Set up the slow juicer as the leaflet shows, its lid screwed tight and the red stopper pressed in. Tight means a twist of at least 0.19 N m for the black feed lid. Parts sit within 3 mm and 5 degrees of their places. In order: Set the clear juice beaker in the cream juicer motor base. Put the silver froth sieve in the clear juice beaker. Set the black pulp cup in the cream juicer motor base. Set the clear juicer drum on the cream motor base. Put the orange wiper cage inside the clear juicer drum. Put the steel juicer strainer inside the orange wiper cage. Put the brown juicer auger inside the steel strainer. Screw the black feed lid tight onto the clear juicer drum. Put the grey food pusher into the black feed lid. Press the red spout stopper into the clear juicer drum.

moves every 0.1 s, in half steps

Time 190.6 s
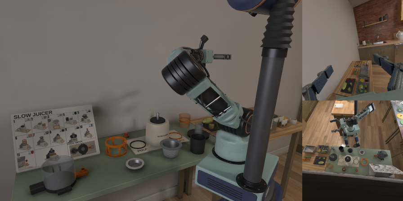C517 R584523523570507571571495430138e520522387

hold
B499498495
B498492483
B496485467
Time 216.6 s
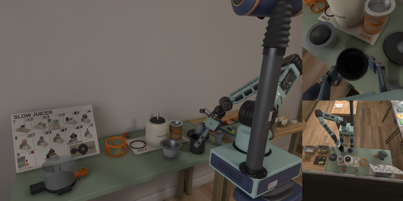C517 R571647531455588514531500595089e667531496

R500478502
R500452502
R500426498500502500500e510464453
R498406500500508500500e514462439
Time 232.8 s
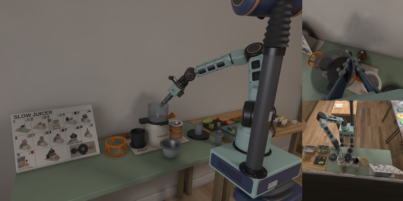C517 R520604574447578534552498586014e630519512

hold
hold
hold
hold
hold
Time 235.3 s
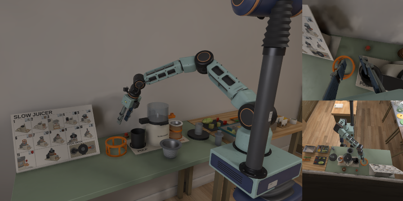C517 R457621541464590527560500580050e567529512

R443570445496502496500
R447572447496502496500
R463562461496502496500
R476550472498502498500
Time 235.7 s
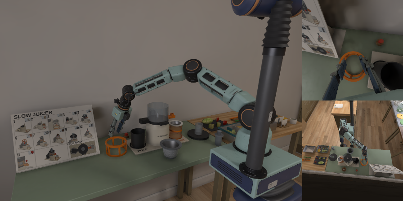C517 R447635531468592525561500579050e552539509

R491526489
R496506496500500500500
R500500500
R500500500
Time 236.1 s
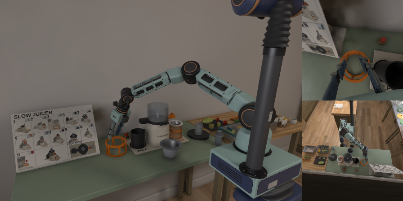C517 R446637530468592525562500579050e550541508

R502502500
R500514500e501512506
R500530500
R500544500
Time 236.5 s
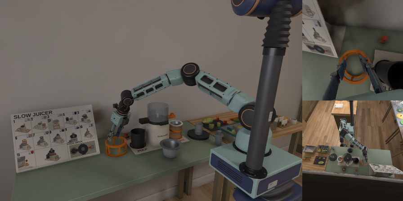C517 R446642530468592525562500579050e550543509

R500548500
R500552500
R500550500
R500546498
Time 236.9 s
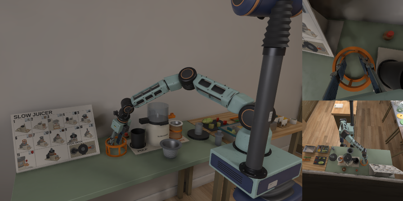C517 R446653530468592525562500579050e547549509

R500532500500500502532
R502518502
hold
hold
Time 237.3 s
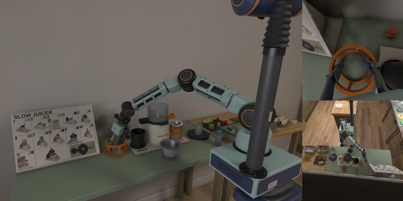C517 R447656530468591525562500579072e547551509

hold
hold
hold
hold
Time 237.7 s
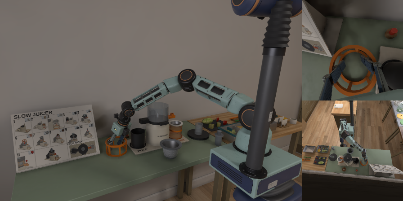C517 R447656530468591525562500579076e547551509

R500474500
R500446500
R500416500500502500500
R502404500500504500500
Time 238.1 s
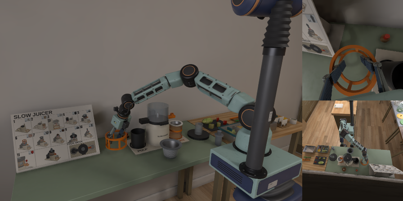C517 R446643530468591525562501578076e549545509

R508394505500508500500
R517390510500512500500
R529394515498514498500
R538402520498514498500
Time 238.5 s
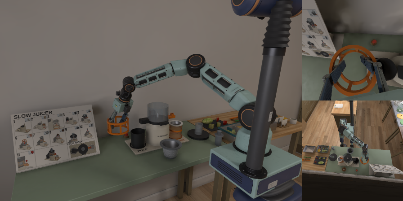C517 R451620533470592527569501572076e555533507

R550408527500514500500
R556412529500514500500
R563418532500514498500
R567420534500514500500
